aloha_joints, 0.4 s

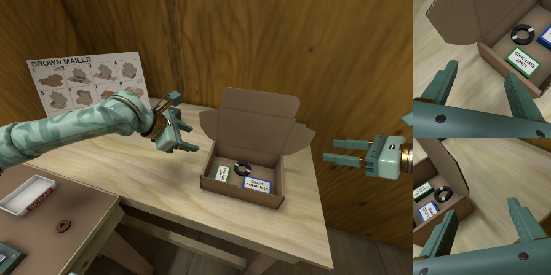R joints 99 69 -103 105 141 -32 -45, 546 -225 150, 45 74 -50, 85 -52 0, 66. L joints 66 62 -59 129 80 -69 24, 491 168 142, 55 -47 -70, -80 -55 -26, 62. Torso joints 317. Base. Head 16 42. Camera 154 23 479, 71 20 -68, 28 -96 0
[1.146, 1.074, -1.030, 2.256, 1.396, -1.198, 0.413, 0.57, 1.727, 1.203, -1.795, 1.834, 2.453, -0.559, -0.784, 0.60, 0.317, 0.000, 0.000, 0.000, 0.280, 0.741]

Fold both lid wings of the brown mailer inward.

[1.050, 1.132, -0.920, 1.887, 2.001, -0.894, -0.343, 0.57, 1.727, 1.202, -1.796, 1.832, 2.452, -0.559, -0.783, 0.60, 0.317, 0.000, 0.000, 0.000, 0.280, 0.741]
